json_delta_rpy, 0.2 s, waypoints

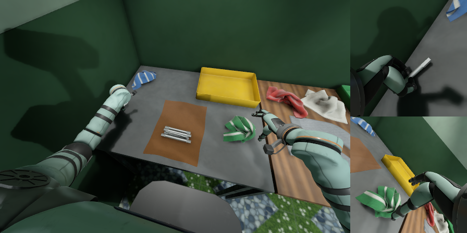R 449 -220 942, 29 7 -96, 93 23 29, 81, tips 13 -10 103, 18 89 104, 3 90 105. L 496 462 800, 0 0 -100, -24 -97 0, 3, tips 15 -27 90, 16 -48 92, 5 -37 54. Base. Head 14 49. Camera 121 20 1381, 56 16 -81, 25 -97 -3

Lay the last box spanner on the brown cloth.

{"right": {"thumb": {"thumb_x": -0.2, "thumb_y": 0.1, "thumb_z": 0.0}, "index": {"index_x": 0.0, "index_y": -0.1, "index_z": 0.0}, "middle": {"middle_x": -0.1, "middle_y": -0.1, "middle_z": 0.0}}, "left": {"position": {"x": -0.3, "y": -7.3, "z": 12.3}, "rotation": {"roll": 0.0, "pitch": 0.1, "yaw": -0.5}, "grip": 0.00, "thumb": {"thumb_x": 0.6, "thumb_y": -3.6, "thumb_z": -1.3}, "index": {"index_x": 0.5, "index_y": 3.1, "index_z": -1.5}, "middle": {"middle_x": 0.0, "middle_y": -0.1, "middle_z": 0.0}}, "base": {"forward": 0.0, "left": 0.3, "turn_left": 0.0}, "head": {"pan": -0.1, "tilt": 0.0}}
